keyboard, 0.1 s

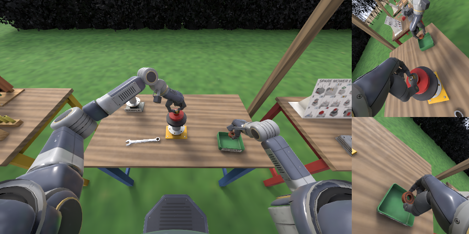R 318 568 350, 0 100 0, 11 0 99, 21, tips 14 21 124, 14 69 125, 6 45 63, -10 43 56, -22 41 51. L 2 463 429, 0 100 0, -99 0 -17, 5, tips 26 -33 107, 18 -61 109, 7 -45 63, -10 -43 56, -22 -42 51. Base. Head 0 50. Camera 1473, 0 77 64, 100 0 0

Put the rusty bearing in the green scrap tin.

R> x15 L> a1 r1 w3 q1 x5
